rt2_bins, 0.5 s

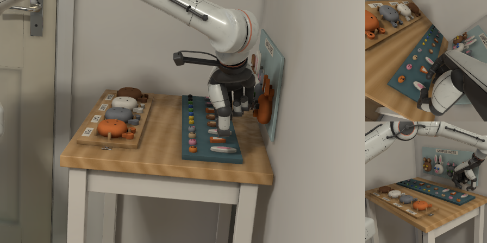R 644 -366 46, 12 -5 -99, 39 92 0, 16, tips 24 40 154, 25 93 156, 9 62 105, -14 57 94, -30 55 85. Base. Camera 6 -1567 460, 39 88 -28, 92 -38 8

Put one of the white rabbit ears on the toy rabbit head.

0 129 128 106 128 127 130 225 128 128 128 128 128 128 128 128 128 128 128 128 128 128 128 128 128 128
